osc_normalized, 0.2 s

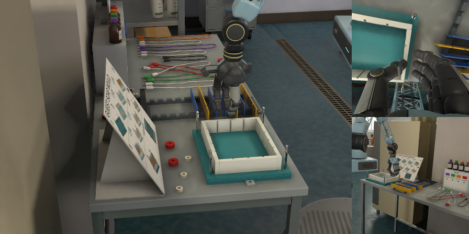R 550 234 986, 3 -8 -100, 30 -95 8, 13, tips 0 -20 175, 30 16 178, 0 16 178, -30 16 178. Base. Camera 571 1829 1736, 9 -89 -44, -100 -9 -2

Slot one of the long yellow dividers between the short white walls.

[0.092, -0.206, 0.065, -0.030, -0.005, 0.397, 0.84, 0.000, 0.000, 0.000, 0.000, 0.000, 0.000, 0.000, 0.000, 0.000, 0.000, 0.000, 0.000, 0.000, 0.000, 0.000]
